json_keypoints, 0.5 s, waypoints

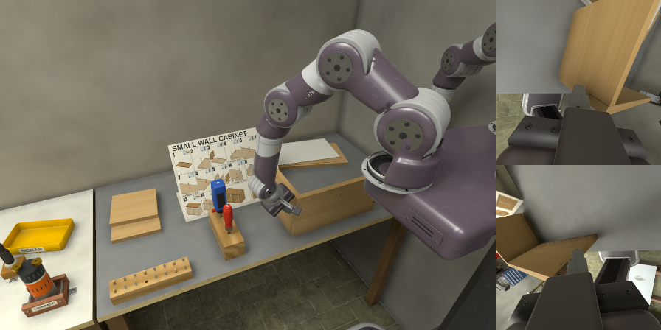R 388 -176 931, 9 55 -83, -19 -81 -56, 0. L 389 229 933, 23 -54 -81, 10 -81 58, 0. Base. Camera -280 644 1659, 76 -31 -57, -39 -92 -2
{"right": {"points": [376.9, -242.9, 1030.6, 389.9, -168.2, 937.0, 386.1, -184.4, 925.8]}, "left": {"points": [360.8, 294.5, 1029.9, 389.7, 221.0, 939.0, 387.6, 237.2, 927.4]}, "base": [0.0, 0.0, 0.000]}

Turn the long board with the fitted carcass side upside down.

{"right": {"points": [352.0, -243.3, 1000.9, 385.1, -169.5, 911.6, 383.7, -185.7, 900.0]}, "left": {"points": [355.5, 294.5, 1000.9, 390.6, 221.6, 911.7, 389.2, 237.9, 900.1]}, "base": [0.1, -0.1, 0.000]}
